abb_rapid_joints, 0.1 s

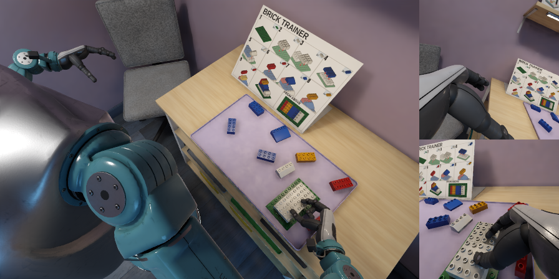R joints -44 50 27 69 -33 48 132, 236 -556 45, 32 66 -68, 90 -45 -1, 20, tips 16 22 125, 15 71 126, 7 43 74. L joints -14 33 17 119 95 -53 13, 386 232 220, 5 -91 -41, -100 -2 -8, 96, tips 15 12 123, 21 -106 124, 4 -106 125. Torso joints 357. Base. Camera 22 -382 748, 41 24 -88, 41 -91 -5
T_ROB_R: MoveAbsJ [-44.4,49.7,26.6,69.2,-32.6,48.4,131.6], vmax, fine, tool0;
T_ROB_R: g_MoveTo 20.1;
T_ROB_R: Set_thumb [16.2,22.1,124.8];
T_ROB_R: Set_index [15.4,71.4,125.5];
T_ROB_R: Set_middle [6.5,43.0,73.7];
T_ROB_L: MoveAbsJ [-14.1,33.3,16.6,119.3,94.7,-53.4,13.3], vmax, fine, tool0;
T_ROB_L: g_MoveTo 96.0;
T_ROB_L: Set_thumb [15.1,11.9,123.1];
T_ROB_L: Set_index [21.2,-105.6,124.3];
T_ROB_L: Set_middle [4.1,-106.1,125.3];
Set_torso [356.8];
Set_base [0.0,0.0,0.0];

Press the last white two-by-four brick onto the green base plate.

T_ROB_R: MoveAbsJ [-45.7,49.1,27.4,70.6,-32.6,47.9,131.4], vmax, fine, tool0;
T_ROB_R: g_MoveTo 1.5;
T_ROB_R: Set_thumb [16.2,38.1,120.8];
T_ROB_R: Set_index [16.4,59.4,122.5];
T_ROB_R: Set_middle [6.5,43.0,70.7];
Set_base [-0.2,-0.1,0.0];
